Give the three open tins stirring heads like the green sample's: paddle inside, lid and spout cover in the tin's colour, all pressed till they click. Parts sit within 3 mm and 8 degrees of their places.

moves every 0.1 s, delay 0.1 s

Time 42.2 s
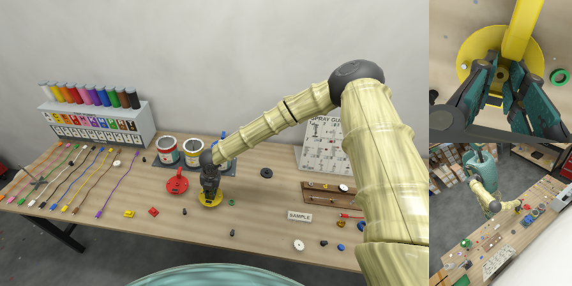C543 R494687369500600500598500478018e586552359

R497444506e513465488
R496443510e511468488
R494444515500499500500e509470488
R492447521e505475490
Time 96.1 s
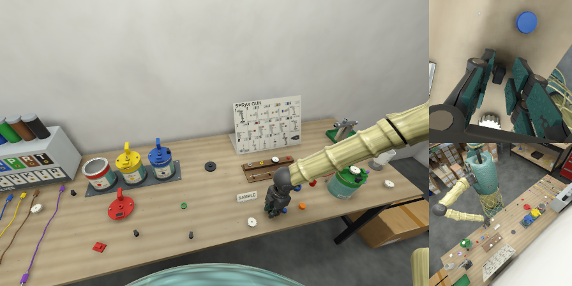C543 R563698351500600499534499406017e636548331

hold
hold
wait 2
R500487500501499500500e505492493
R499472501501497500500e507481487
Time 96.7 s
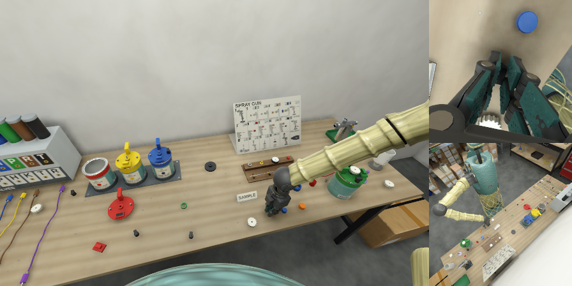C543 R563698351500600500534499406011e636548331

R495456502500494500500e505469484
R489447503499491500500e500462484
R481443507499488500500e493460488
R473446510500487499500e486464494
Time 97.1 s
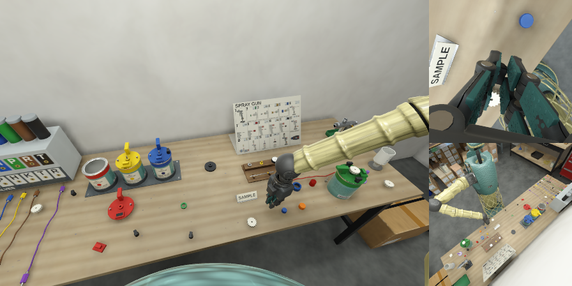C543 R559678353500600500544500410011e638536325

R465452514500487499500e478470503
R457458516499486500500e472476510
R451465519499485500500e467482517
R448471521500485500500e464488521
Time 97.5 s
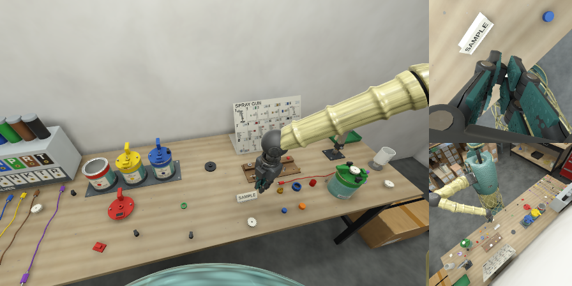C543 R544658359501600500561500421011e630522325

R445478521500485501500e461493523
R444482522500484501500e459496524
R443487523500484501500e457502526
R442491523500484501500e457506526
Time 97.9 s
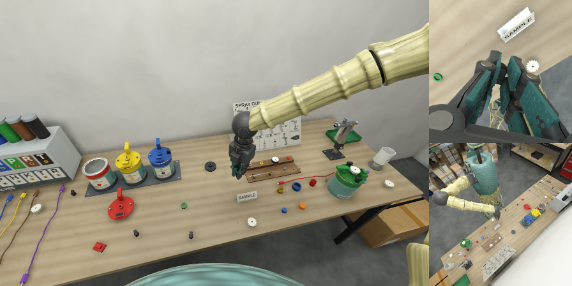C543 R520648368501600500578499438011e612518335

R442495523501484501500e456509525
R442496523501483500500e455511524
R441498524501483500500e454514523
R441500524500484501500e453517522
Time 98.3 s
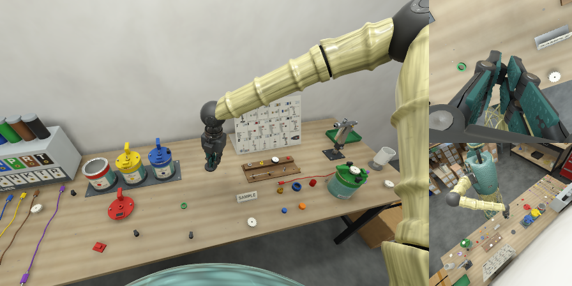C543 R495646378501600500591499459011e593522346

R441501524500484501500e453518520
R442500523501484501500e453519517
R441500523501484501500e452521515
R442501524501485501500e451522513
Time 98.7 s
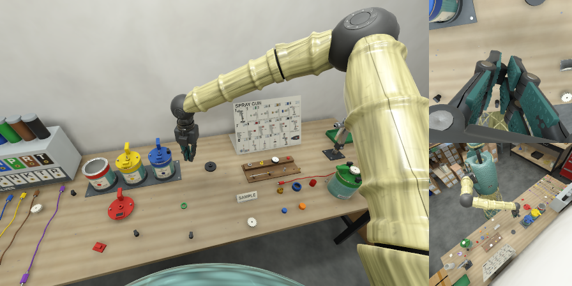C543 R469646388500600499598499482011e572529355

R442503524501486500500e450523511
R441504524501486500500e448525509
R442506524501486501500e449526506
R443509523501487501500e447530504
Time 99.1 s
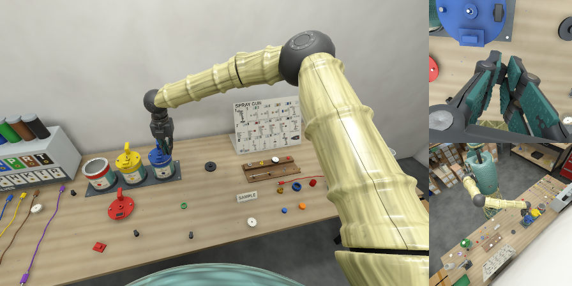C543 R440647399500600499600500507011e544543360

R448514522502489500500e450532501
R454518520502490500500
R470521514501493501500
R484520508501495501500
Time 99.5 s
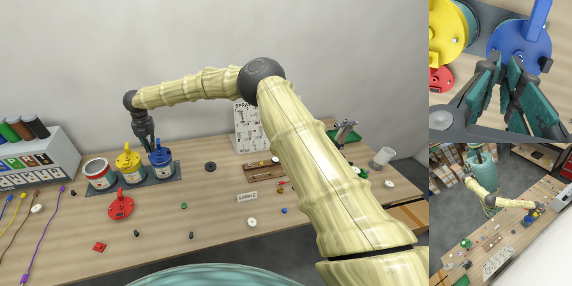C543 R421654407501600499598500521011e524557360

R496512504
hold
hold
hold
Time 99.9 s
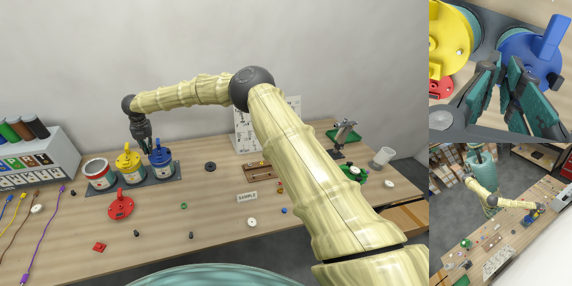C543 R419657408500600500597500523011e522559360

R500501500
R500502500
R500504500
R500505500500499500500
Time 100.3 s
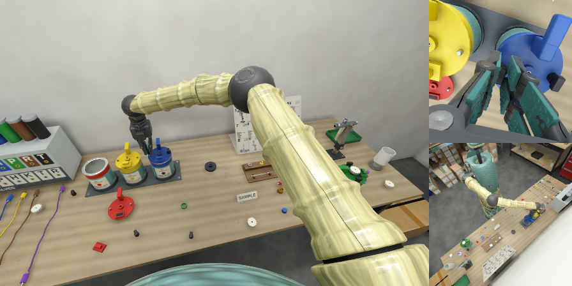C543 R419658408500600500597500523011e522559360

R500506500
R500505500
R500505499
R500505499
